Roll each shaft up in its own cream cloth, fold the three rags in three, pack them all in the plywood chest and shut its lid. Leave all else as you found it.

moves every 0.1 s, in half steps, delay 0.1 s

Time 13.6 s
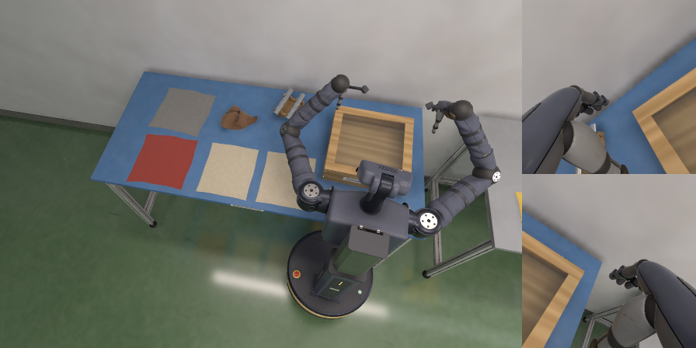C562 R677791467500600500527500596096t515488623i521606624m504606625r487607622l472604602e714796403 L581799508500600500473500404096t515512623i521394624m504394625r487393622l472396602e521808468

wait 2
L500496500
Re501498498 L500494500e500494500
Re502496497 L500490500e500490500
Re505496496 L500488500e500488500
L498484499e500486500
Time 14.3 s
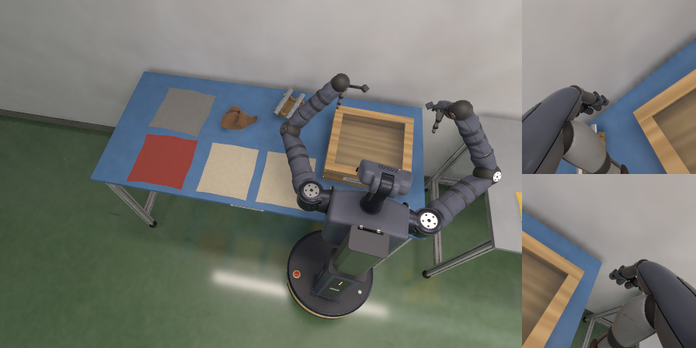C562 R677791467500600500527500596096t515488623i521606624m504606625r487607622l472604602e715796403 L581796508500600500473500404096t515512623i521394624m504394625r487393622l472396602e522806468

Re506494495 L498482499e498482499
R501502498 L500480500e500480500
Re506490492 L500476500e500476500
R500502500e506490492 L501474498e500474500
Re506488492 L500472500e499470502
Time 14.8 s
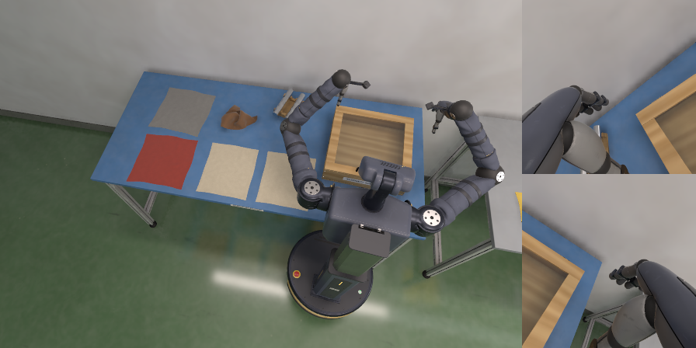C562 R677791467500600500527500596096t515488623i521606624m504606625r487607622l472604602e716793401 L581790508500600500473500404096t515512623i521394624m504394625r487393622l472396602e522800468

Re507486491 L500470500e500470500
Re507486491 L500468500e500468500
Re507486491 L500464500e500466500
Re509482489 L500464500e500464500
Re507482488 L500462497e497464500
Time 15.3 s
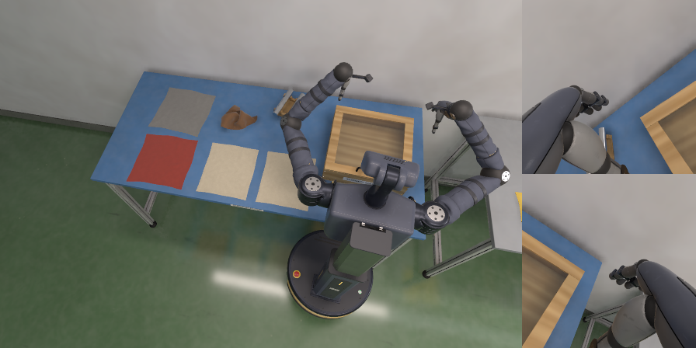C562 R677791467500600500527500596096t515488623i521606624m504606625r487607622l472604602e718789398 L581781508500600500473500404096t515512623i521394624m504394625r487393622l472396602e522791468

Re507482488 L500460497e497458500
Re507480488 L500458500e500458500
Re507480488 L500456500e502460501
Re505480486 L500456500e502458501
Re505478486 L500454500e500456500
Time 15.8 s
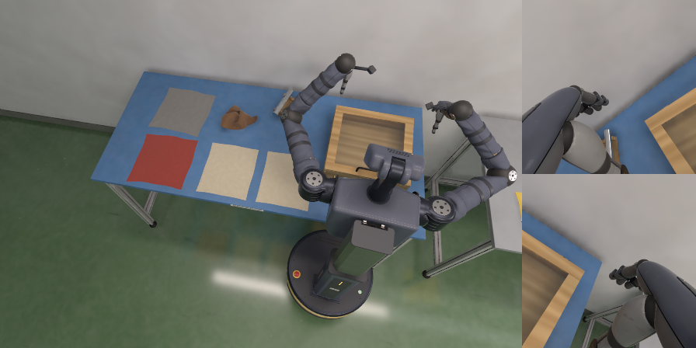C562 R677791467500600500527500596096t515488623i521606624m504606625r487607622l472604602e720784395 L581769508500600500473500404096t515512623i521394624m504394625r487393622l472396602e522779468

Re507476485 L500456500e500456500
Re505478486 L500454500e500456500
Re504480488 L500454500e502456501
Re504478488 L500454500e502456501
Re504478488 L498462499e500462500
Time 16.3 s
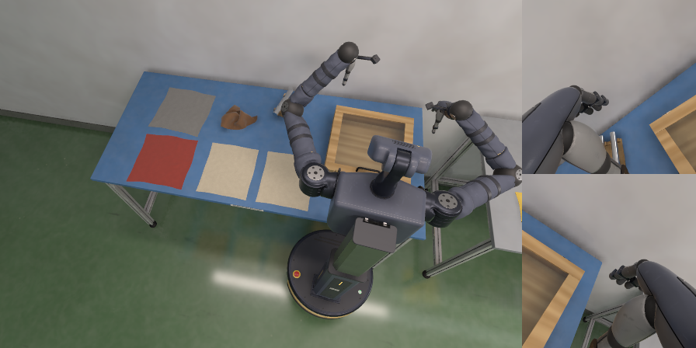C562 R677791467500600500527500596096t515488623i521606624m504606625r487607622l472604602e722778392 L581757508500600500473500404096t515512623i521394624m504394625r487393622l472396602e522767468

Re503482490 L498466499e500468500
Re502482491 L500468500e500468500
Re502480491 L500466500e500466500
Re502482491 L500470500e500468500
Re502482491 L500470500e500470500
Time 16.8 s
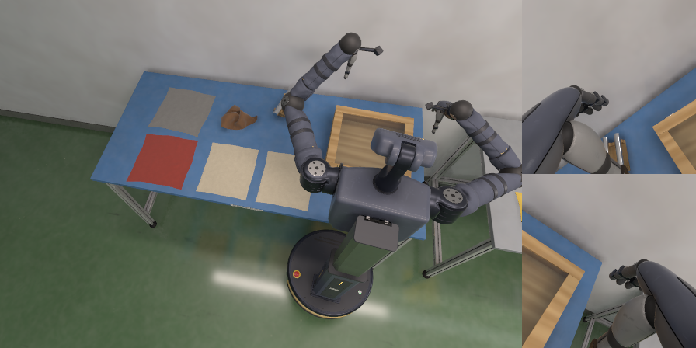C562 R677791467500600500527500596096t515488623i521606624m504606625r487607622l472604602e722773389 L581748508500600500473500404096t515512623i521394624m504394625r487393622l472396602e522758468

Re502482491 L500470500e500470500
Re501482493 L500470500e500472500
Re501482493 L500470500e500470500
Re501482493 L498470499e500470500
Re501482493 L498470499e500472500
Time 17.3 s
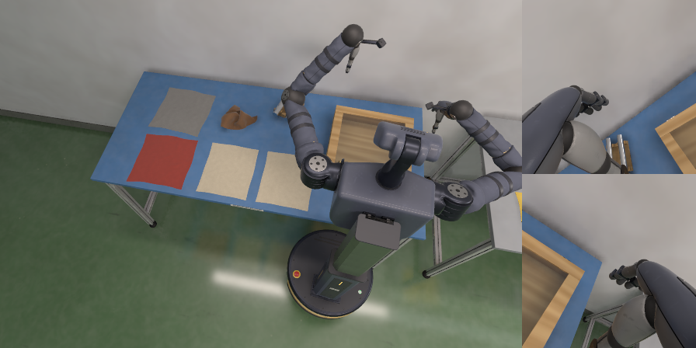C562 R677791467500600500527500596096t515488623i521606624m504606625r487607622l472604602e723768387 L581740508500600500473500404096t515512623i521394624m504394625r487393622l472396602e522750468

Re499482492 L500472500e500472500
Re500478490 L500470500e497468500
R500498500e500474490 L500466500e497466500
Re500474490 L498468499e497466500
Re499476492 L501470498e497468500
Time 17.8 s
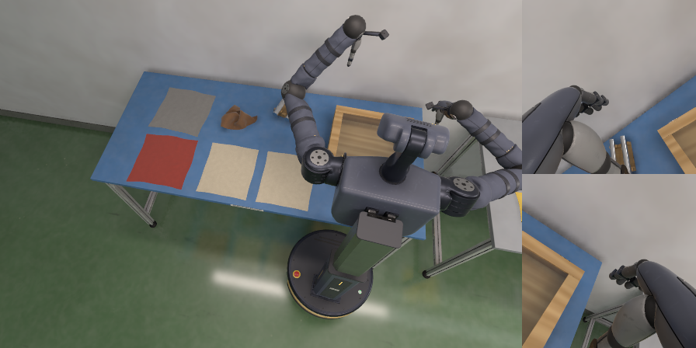C562 R677791467500600500527500596096t515488623i521606624m504606625r487607622l472604602e723763385 L581732508500600500473500404096t515512623i521394624m504394625r487393622l472396602e522743468

Re501480493 L500472500e498470499
Re499484494 L500472500e500474500
Re499486494 L500474500e500476500
Re498486496 L500478500e500478500
L498482499e500482500
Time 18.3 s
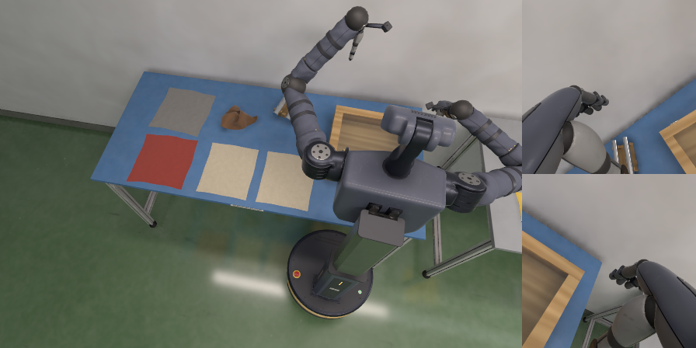C562 R677791467500600500527500596096t515488623i521606624m504606625r487607622l472604602e723757383 L581724508500600500473500404096t515512623i521394624m504394625r487393622l472396602e521734468

Re500490497 L498484499e500484500
R498498499 L500488500e500488500
L500490500
L500494500
Re500494500 L500494500e500494500
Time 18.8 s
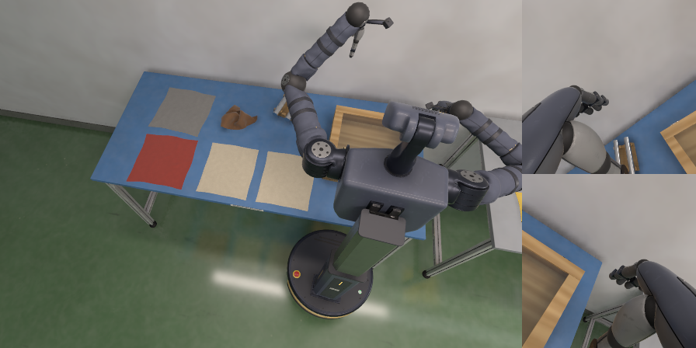C562 R677791467500600500527500596096t515488623i521606624m504606625r487607622l472604602e723755382 L580721508500600500473500404096t515512623i521394624m504394625r487393622l472396602e521731468

hold
hold
hold
hold
R471512485t500504501i500496501m500495500r500495500l500497502
R441524469t500511501i500488501m500488500r500488500l500491505
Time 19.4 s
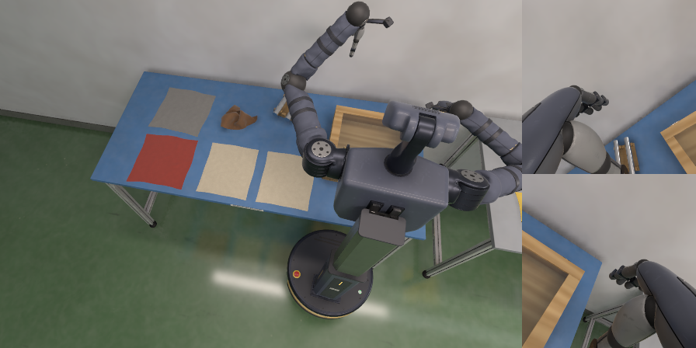C562 R676791467500600500527500596096t515488623i521606624m504606625r487607622l472604602e722755383 L581721508500600500473500404096t515512623i521394624m504394625r487393622l472396602e521731468

R425528462i500488501m500488500r500488500
R427528464500498500500t500513500i500488500m500488500r500488500l501491504
R427530464t500512500i500489500m500488500r500488500l501490503
R430528463t500513500i500489500m500488500r500488500l501490502
R431528464t500505500i500499500m500499500r500494500l500494501
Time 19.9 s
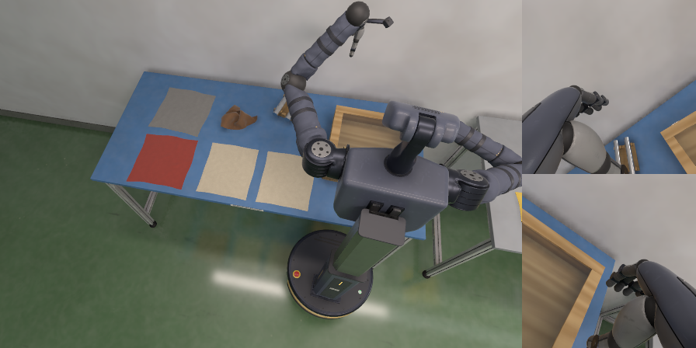C562 R657799456500600500526500596066t515506624i521586626m504587625r488587622l473589609e717763388 L580721508500600500473500404096t515512623i521394624m504394625r487393622l472396602e521731468

R430530463t501517499i500493500m500497500r500495500l500495500
R427530464t500501500i500499500m500499500r500497500l500496500
R427528464500498500500t501514498i500491499m500494499l500497500e461532538
R429528465t499496500i500498500m500497500e462514546
R430528463t500506500i500496500m500498500e460502555
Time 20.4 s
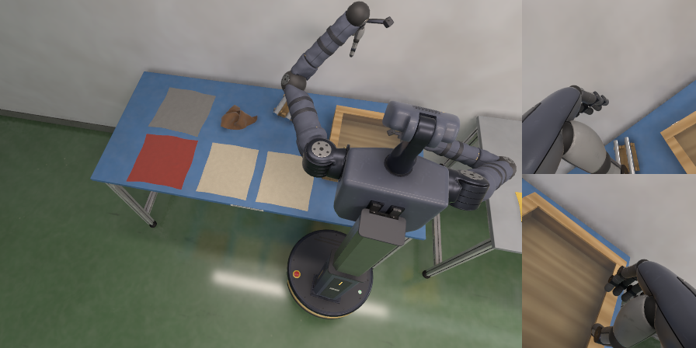C562 R638807446500600500526500597045t516520624i521578625m504581625r488580622l473582609e707772399 L580721508500600500473500404096t515512623i521394624m504394625r487393622l472396602e521731468

R430530463t499494501i500502500m500499500e456498560
R430530466m500499500e449498562
R432534467e442500559
R435540467498498499500e440502555
R441550472e439500549
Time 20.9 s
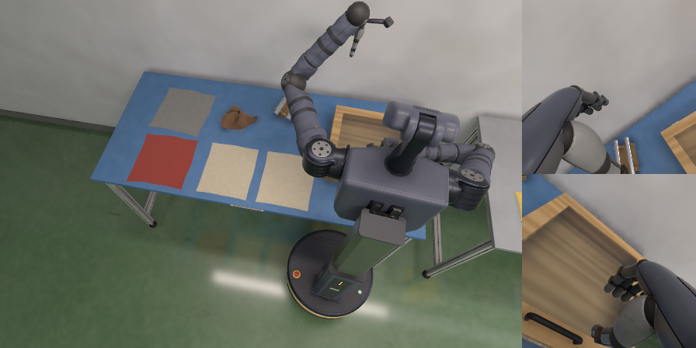C562 R621815437500600501526499597049t515515624i521579625m504580625r488580622l473582609e695772411 L581721508500600500473500404096t515512623i521394624m504394625r487393622l472396602e521731468

R453556479e448500538
R473536489e468500521
Re491500505
hold
hold
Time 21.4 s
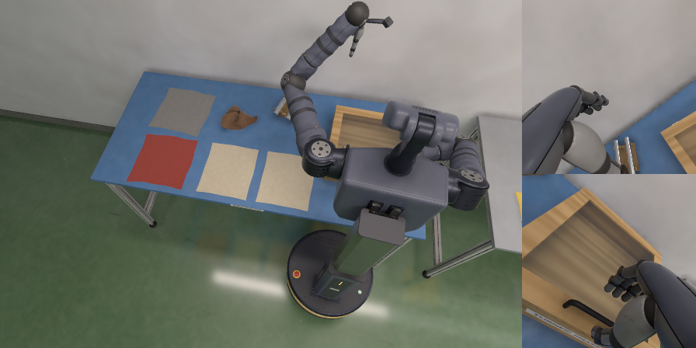C562 R611825432501600500525500597050t515515624i521579625m504580625r488580622l473582609e684772419 L580721508500600500473500404096t515512623i521394624m504394625r487393622l472396602e521731468

R500516497e497492508
R498532499e495486514
R499538502e491484515
R500538500e489484517 L500500500
R500538500e486484517
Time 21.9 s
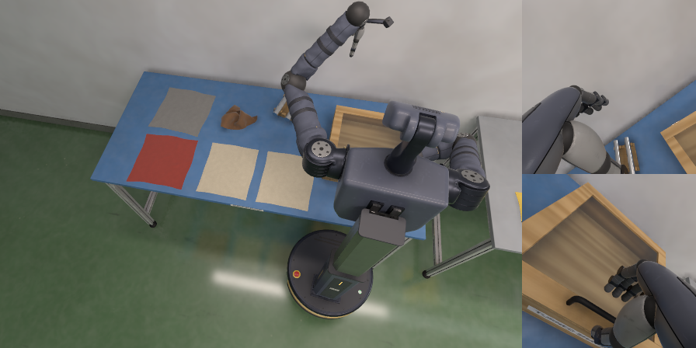C562 R610832432500600500525500597050t515515624i521579625m504580625r488580622l473582609e682769422 L580721508500600500473500404096t515512623i521394624m504394625r487393622l472396602e521731468

R500534500e488486516
R502520501e491492508
R500506500e498496503
hold
hold
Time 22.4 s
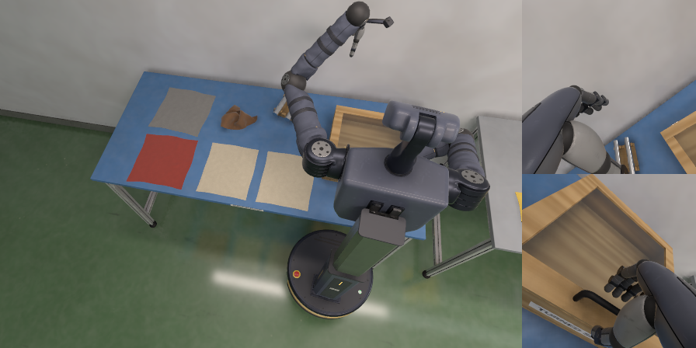C562 R611838432500600500525500597050t515515624i521579625m504580625r488580622l473582609e680767424 L581721508500600500473500404096t515512623i521394624m504394625r487393622l472396602e521731468

Rt500504500i500496500m500496500r500496500l500496500
Rt500505500i500495500m500495500r500495500l500495500
Rt500505500i500495500m500495500r500495500l500495500
Rt500504500i500495500m500495500r500495500l500495500
Rt500504500i500495500m500495500r500495500l500495500
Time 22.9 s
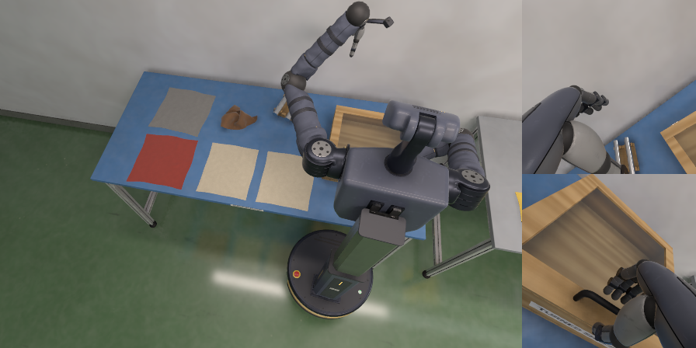C562 R611838432500600500525500597039t515520625i521574625m504574625r488574622l473576609e680767424 L581721508500600500473500404096t515512623i521394624m504394625r487393622l472396602e521731468

Rt500504500i500495500m500495500r500495500l500495500
Rt500504500i500496500m500495500r500495500l500495500
Rt500505500i500496500m500495500r500495500l500495500
Rt500505500i500496500m500495500r500495500l500495500
Rt500505500i500496500m500495500r500495500l500495500
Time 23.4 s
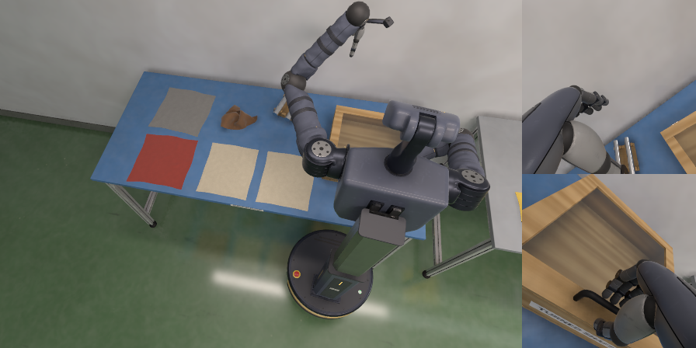C562 R611838432500600500525500597025t515526625i521567625m504566625r488566622l472568609e680767424 L581721508500600500473500404096t515512623i521394624m504394625r487393622l472396602e521731468

Rt500505500i500496500m500495500r500495500l500495500
Rt500505500i500496500m500495500r500495500l500495500
Rt500505500i500495500m500495500r500495500l500495500
Rt500505500i500495500m500495500r500495500l500495500
Rt500505500i500495500m500495500r500495500l500495500
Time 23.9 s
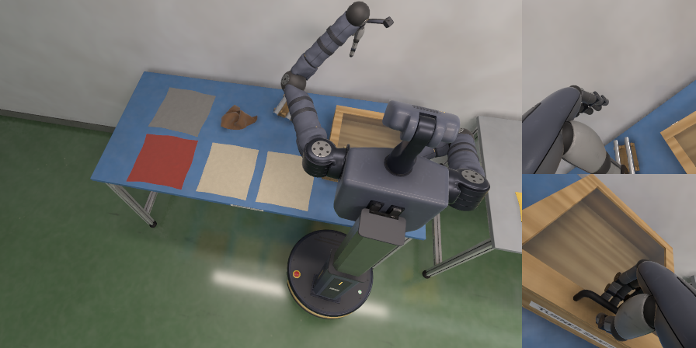C562 R611838432500600500525500597011t515534625i521560625m504558625r488559622l472560609e680767424 L581721508500600500473500404096t515512623i521394624m504394625r487393622l472396602e521731468

Rt500505500i500495500m500495500r500494500l500495500
Rt500505500i500495500m500495500r500494500l500495500
Rt500505500i500495500m500495500l500496500
Rt500505500i500495500r500499499l501500500
Rt501508497i500497499m500499499r500497499l501498499
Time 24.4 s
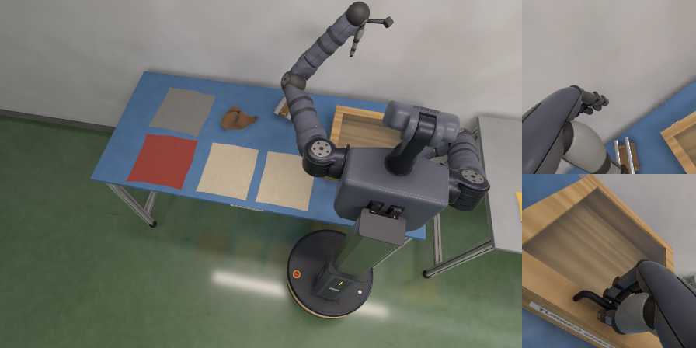C562 R611838432500600500525500597000t515539625i521553626m504551625r487553622l472555610e680767424 L581721508500600500473500404096t515512623i521394624m504394625r487393622l472396602e521731468

Rt501515494i499494497m500498498
Rt502521490i499491495m500497497r501496498
Rr501495498
Rt502520492i500491496m500496499
Rt502519492r500497499
Rr501496498
R500494500m501498499
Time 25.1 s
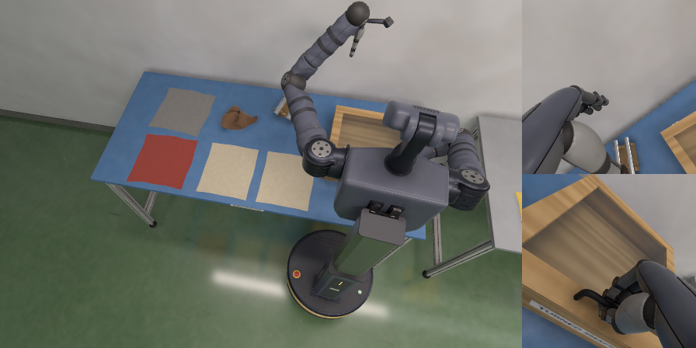C562 R611838432501600500524500597000t515542624i522551624m504549624r487552622l472556609e680767424 L581721508500600500473500404096t515512623i521394624m504394625r487393622l472396602e521731468

hold
hold
R500498500r500497499
Rm500497498
R500486503502502501500
R502464504r500496498
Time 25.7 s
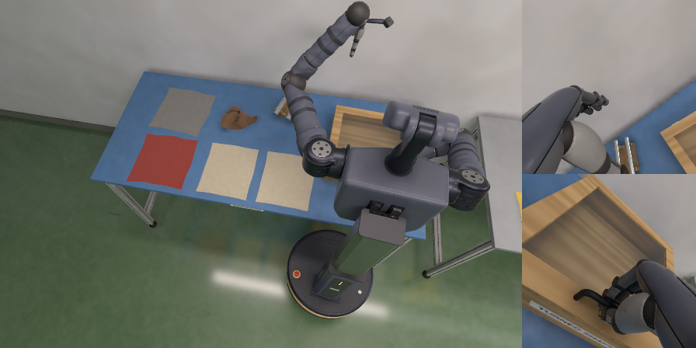C562 R611837432500600500524500597000t515542624i522551624m505549624r487552622l472556609e680766425 L581721508500600500473500404096t515512623i521394624m504394625r487393622l472396602e521731468

R502446507503502500500
R503440510504500498500r501496498
R503442512506500499500t502518493
R505444514506502499500
R505444514m500498499e496452518
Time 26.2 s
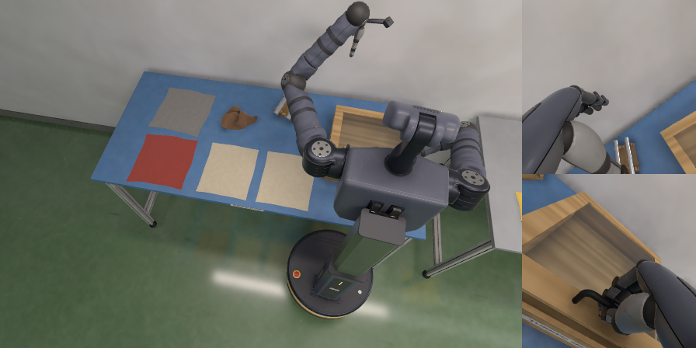C562 R611822435501600504524496597000t515542624i522551624m505548624r488551622l472556609e681758427 L581721507500600500473500404096t515512623i521394624m504394625r487393622l472396602e521731468

R505444516504502498500r500497499e497442520
R504446518e503452512
R505448519503502500500
R507448521506502499500l501496499e508456506
R507448523506500499500r501496498e502442507
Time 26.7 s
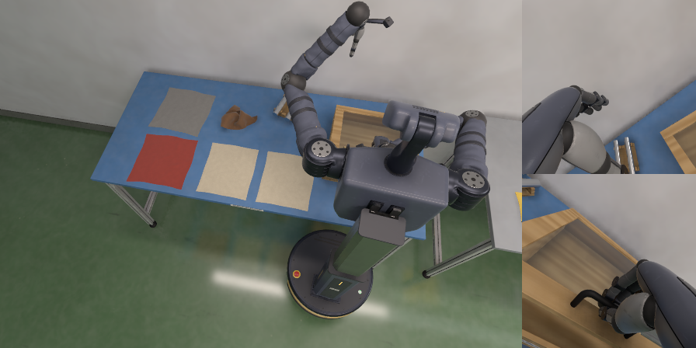C562 R613808440502600508524492597000t515542624i522551624m504549624r487551622l472557610e682745430 L581721508500600500473500404096t515512623i521394624m504394625r487393622l472396602e521731468

R507448523504500498500e499430507
R508448526504502498500l500496499e501426506
R508450526504502498500r500497499e500432500
R508452526e509448495
R508452529503502500500e510464490
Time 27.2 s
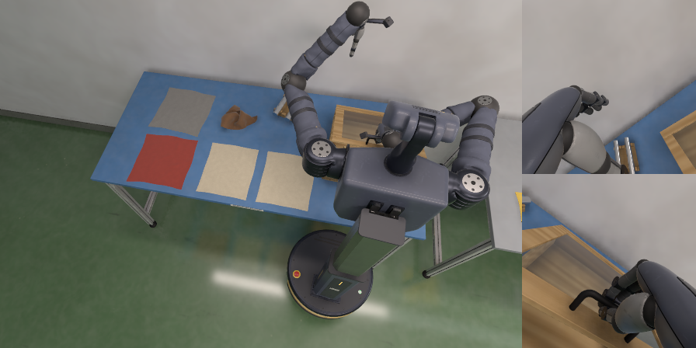C562 R614795448503599511524489596000t515542624i522551624m504548624r487550622l472556610e683728431 L581721508500600500473500404096t515512623i521394624m504394625r487393622l472396602e521731468

R509452530506502499500l501495499e513466490
R509454530506502499500t502517493r501497499
R510454533504502498500
R510456533504502498500l502494498
R511458534506502499500r501497498
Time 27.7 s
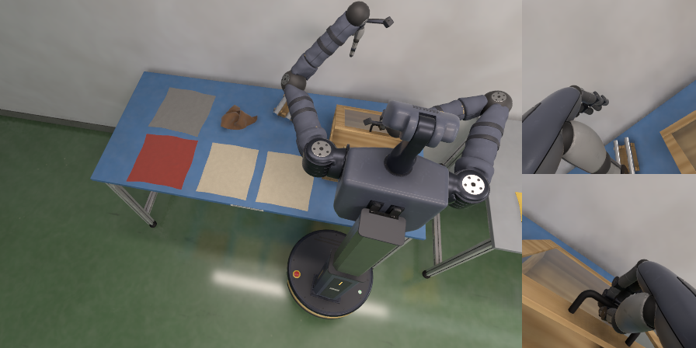C562 R617783457504599515524485596000t515542624i522551624m504548624r487550622l471556610e687719428 L581721508500600500473500404096t515512623i521394624m504394625r487393622l472396602e521731468

R509466527
R503482512
Rr500498499
R500496497
R500496497501502498500
hold
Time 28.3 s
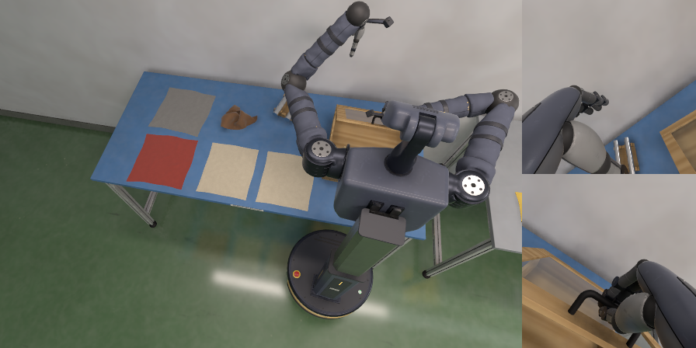C562 R618779461504599517524483596000t515542624i522551624m504548624r488549621l472556610e689717427 L581721508500600500473500404096t515512623i521394624m504394625r487393622l472396602e521731468

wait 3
R501498496t501516494
hold
R501498496
hold
Rt502517493
R500494500
R505480514
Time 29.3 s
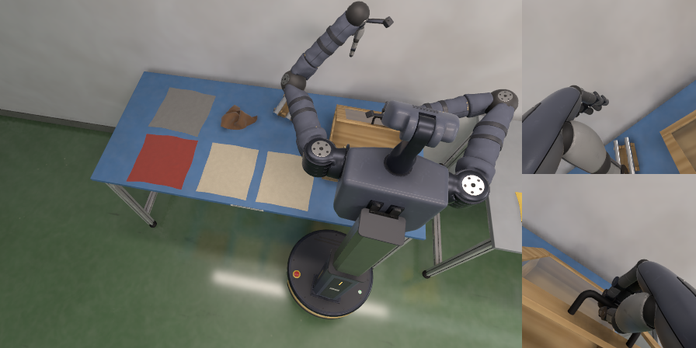C562 R618779461504598517524483596000t515542624i522551624m504548624r487549621l472556610e688717427 L580721508500600500473500404096t515512623i521394624m504394625r487393622l472396602e521731468

R509466530
R512460540
R512462540
R512464540502502501500l502494498
R514464541502502504500t502516494
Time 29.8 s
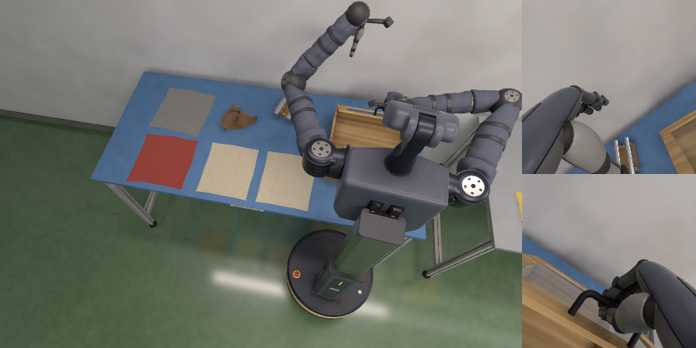C562 R620772470504599517524483596000t515542624i522551624m504548624r487549621l472556610e691713424 L581721508500600500473500404096t515512623i521394624m504394625r487393622l472396602e521731468

R514466544502502504500
R514468544502500507500
R514470544504500508500
R516472545504500508500
R514474547504500508500t502517493
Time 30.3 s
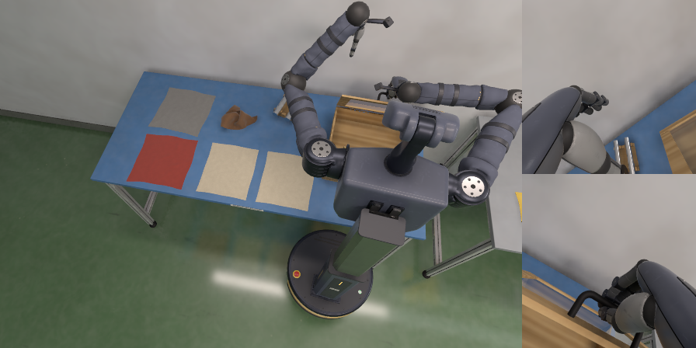C562 R623763482498598518524483595000t515542624i522551624m504548624r488548621l472555610e695712421 L581721508500600500473500404096t515512623i521394624m504394625r487393622l472396602e521731468

R514476547503500510500m500498499
R514478547503500510500
R516480548503500510500
R515482549503500510500t502516494
R515482549503500510500
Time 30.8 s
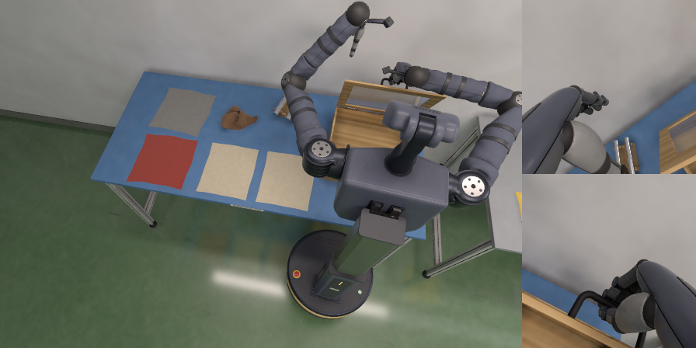C562 R627758496490597520524483596000t515542624i522551624m504548624r488547621l473554609e696714421 L581721508500600500473500404096t515512623i521394624m504394625r487393622l472396602e521731468

R515484549501500508500
R516486551501500508500
R516488551500500510500l500497499
R515488552499500512500t502520492l500498499
R515490552499500512500
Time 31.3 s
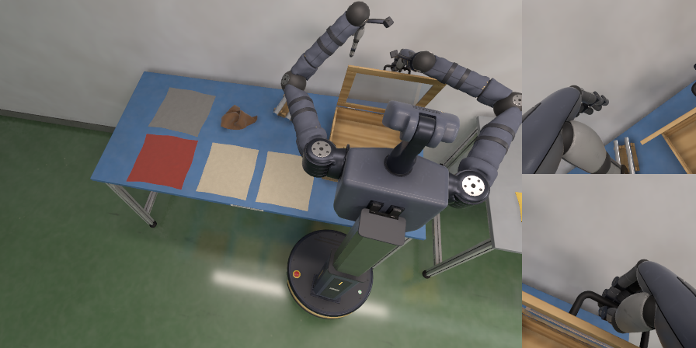C562 R630754510481596519525486596000t515543624i522551624m504548624r488547621l473552609e694716423 L580721508500600500473500404096t515512623i521394624m504394625r487393622l472396602e521731468

R516492548498500509500
R511494529498500506500i498490496
R504496508m500497498
Rt502518492
hold
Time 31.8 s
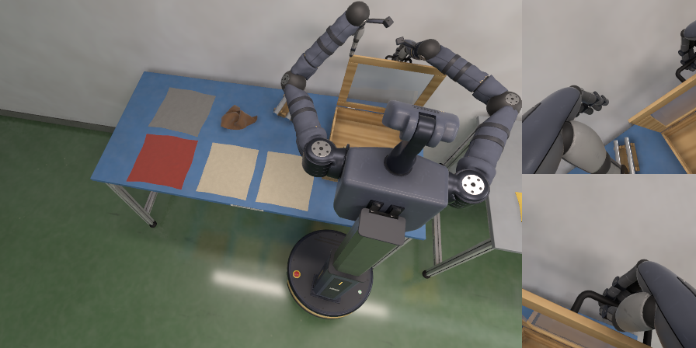C562 R632753519475595517525489596000t515545624i521553625m504549624r488547621l472552608e691718425 L580721508500600500473500404096t515512623i521394624m504394625r487393622l472396602e521731468

hold
hold
hold
R502496504
R504496508
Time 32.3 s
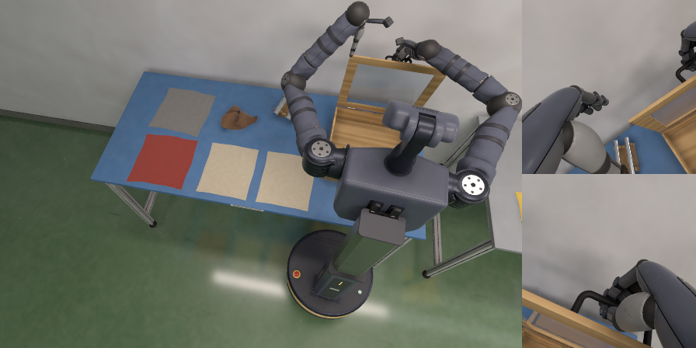C562 R632753519475595517525489596000t515545624i520553625m504549624r488547621l472552608e691718425 L580721508500600500473500404096t515512623i521394624m504394625r487393622l472396602e521731468

R504498511500500503500
R504498511
R504498508500500503500
R504498508
R504498511499500502500i500488496l500499500
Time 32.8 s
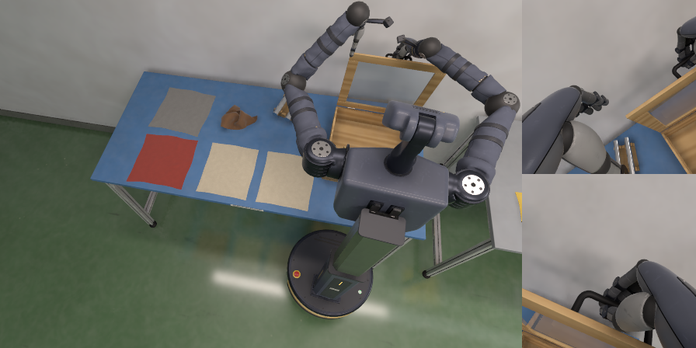C562 R633753522473595517525489596000t515545623i520553625m504549624r488547621l472552608e690719426 L581721508500600500473500404096t515512623i521394624m504394625r487393622l472396602e521731468

R504498511
R504498511500500503500i499488495
R503498510499500504500m501496499
R503498510
R504498508i499488495
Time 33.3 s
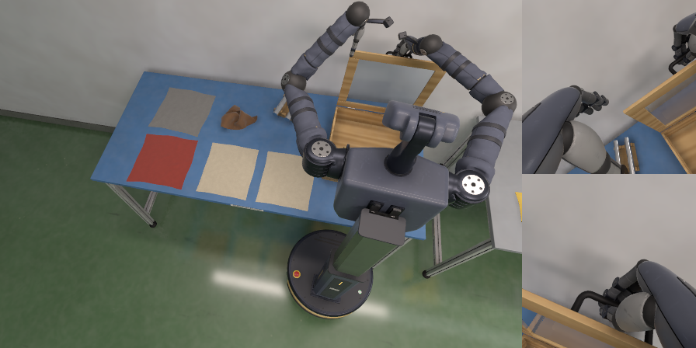C562 R634753525471594516525491596000t515545624i521553625m504549624r488547621l472551608e688720427 L581721508500600500473500404096t515512623i521394624m504394625r487393622l472396602e521731468

R505498509500502503500
R504498511
R504498511499500502500
R505498509
R505498509500500503500
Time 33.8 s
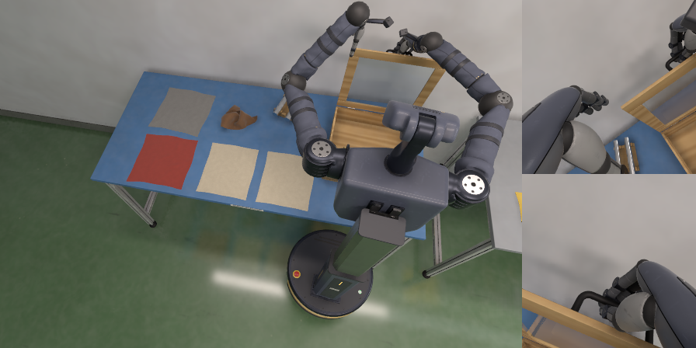C562 R635753528469594515525492596000t515545624i521553625m505549624r488547621l472551608e687720428 L581721508500600500473500404096t515512623i521394624m504394625r487393622l472396602e521731468

R503498510500500503500i499487495
R503498510500500503500
R503498510
R504498511500500503500t503519492
R504498511
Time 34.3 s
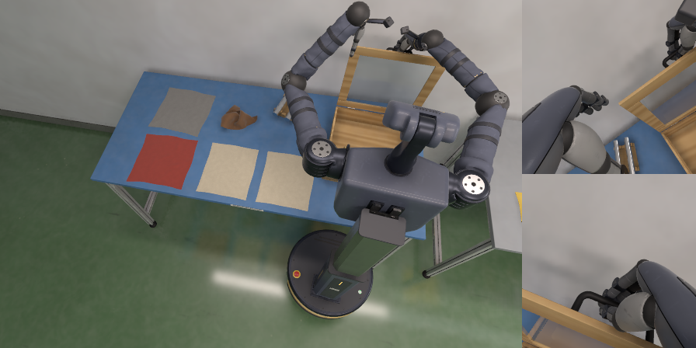C562 R635753531467593515525493596000t515545624i521553626m505549624r488547621l472551608e684721430 L581721508500600500473500404096t515512623i521394624m504394625r487393622l472396602e521731468

R503498510499498502500
R503498510
R503498510500500503500
R503498510500500503500i498486494
R503498510500500503500
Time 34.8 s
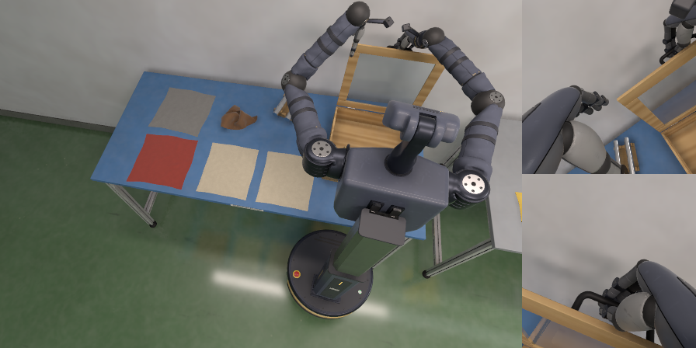C562 R636754534465593514525494597000t515545624i521553626m505549624r488547621l472551608e682722431 L581721508500600500473500404096t515512623i521394624m504394625r487393622l472396602e521731468

R503498510500500503500
R505500509i500486494
R505500509499500502500
R504500511
R504500511500500503500
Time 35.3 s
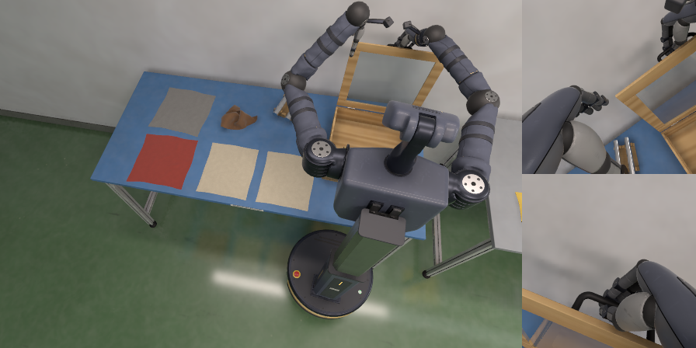C562 R637754537463592513525496597000t515544624i520553625m505548624r488547621l472551608e678723433 L580721508500600500473500404096t515512623i521394624m504394625r487393622l472396602e521731468

R504500511
R504500511
R503500510500500503500
R504500511
R504502511
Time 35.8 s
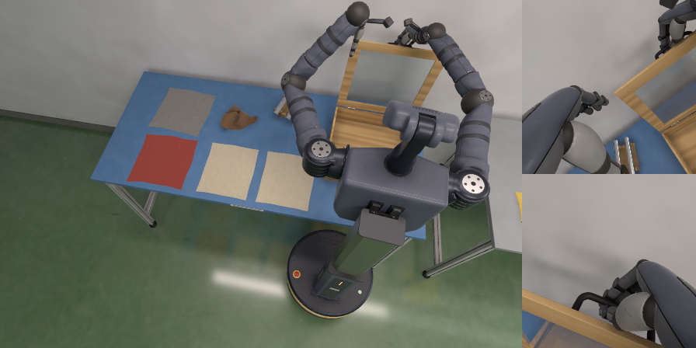C562 R637754540461591512525498597000t515544624i520553625m505548624r488547621l472551608e675724434 L581721508500600500473500404096t515512623i521394624m504394625r487393622l472396602e521731468

R504502511502500501500
R504502511i500488495
R506502512503500502500
R506502512503500502500i499488495
R504502511t502520491
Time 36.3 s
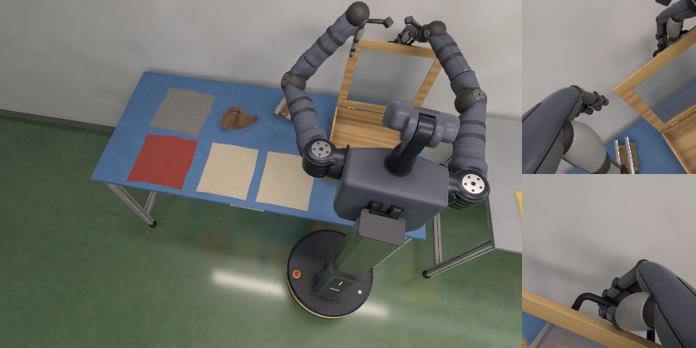C562 R638755543460591511525499597000t516543624i522552625m505548624r488547621l472551608e670724436 L580721507500600500473500404096t515512623i521394624m504394625r487393622l472396602e521731468

R503502510503500502500
hold
hold
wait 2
R502502501
R501502498 B502500500
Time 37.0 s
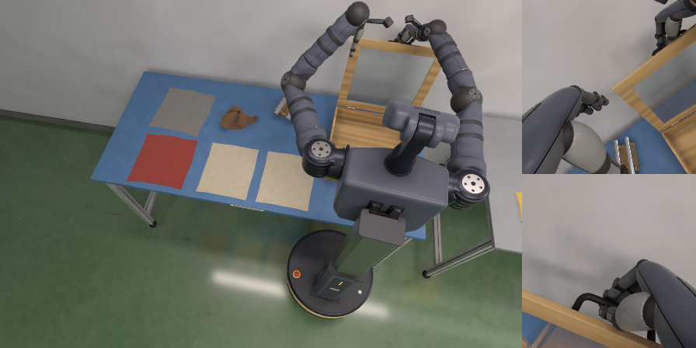C562 R638755543460591511525499597000t515543624i521553625m505548624r488547621l472551608e668724436 L580721507500600500473500404096t515512623i521394624m504394625r487393622l472396602e521731468

R501502493 B505500500
R499502489 B508500500
R498502486 B510500500
R496502482 B512500500
R494502478 B513500500
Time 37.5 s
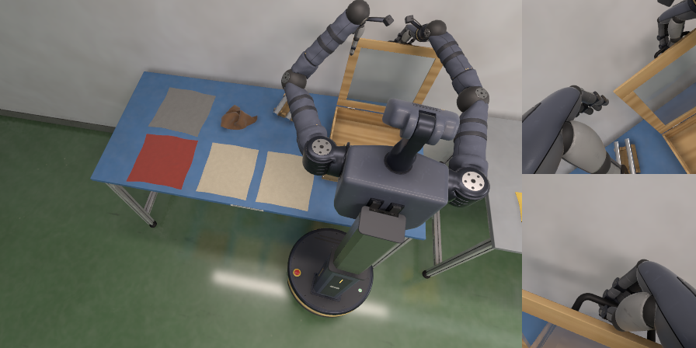C562 R638755543460591511525499597000t515543624i521553625m505548624r488547621l472551608e674724438 L581721510500600500473500404096t515512623i521394624m504394625r487393622l472396602e522731471

R494502475 B514500500
R494502475 B514500500
R494502475 B514500500
R494502478 B513500500
R495502481 B511500500
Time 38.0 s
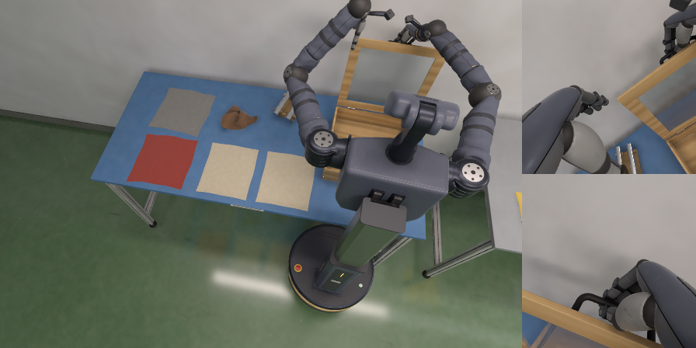C562 R638755543460591511525499597000t515543624i521553625m505548624r488547621l472551608e687724442 L583721518500600500473500404096t515512623i521394624m504394625r487393622l472396602e525731479

R497502485 B509500501
R497502488 B506500501
B503500500
R500502497
hold
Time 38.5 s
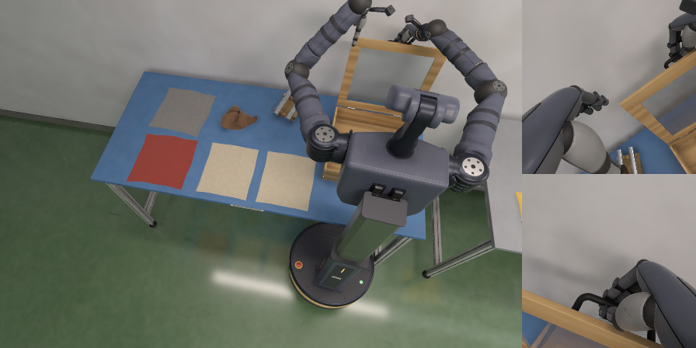C562 R638755544460591511525499597000t515543624i521553625m505548624r488547621l472551608e690723444 L584721522500600500473500404096t515512623i521394624m504394625r487393622l472396602e525731482

hold
hold
hold
R503500502500500500500
R504500508
